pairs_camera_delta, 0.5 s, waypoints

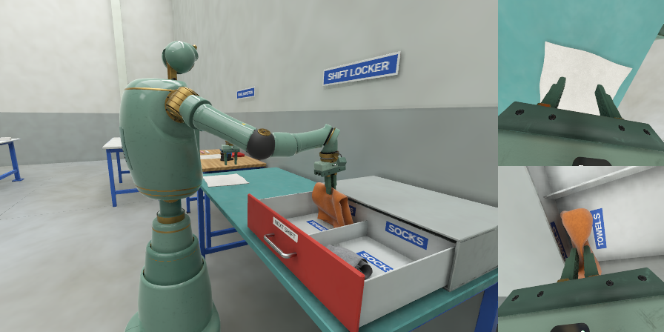R 315 93 918, 14 96 25, -90 23 -36, 11. L -119 -19 1563, 0 98 20, -92 8 -38, 56. Base. Camera 1265, 1 -98 -21

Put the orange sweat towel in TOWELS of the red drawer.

R: position x=-116 y=+97 z=-30 rotation rx=-1.4 ry=-0.9 rz=+3.3 grip=-4 | L: position x=+0 y=+0 z=+0 rotation rx=+0.0 ry=+0.0 rz=-0.1 | base forward=+0 left=+0 turn_left=+0.0
